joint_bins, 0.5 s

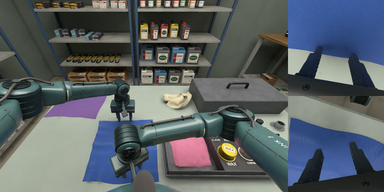R joints 67 8 -94 111 66 -92 73, 285 44 55, 1 0 -100, -50 86 0, 49. L joints 83 19 -106 70 89 -71 53, 537 101 33, 0 1 -100, -1 100 1, 49. Torso joints 428. Base. Head 0 40. Camera 114 0 546, 77 0 -64, 0 -100 0

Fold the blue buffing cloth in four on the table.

120 108 133 111 123 121 191 113 128 128 128 128 128 128 128 114 128 128 128 128 128 128
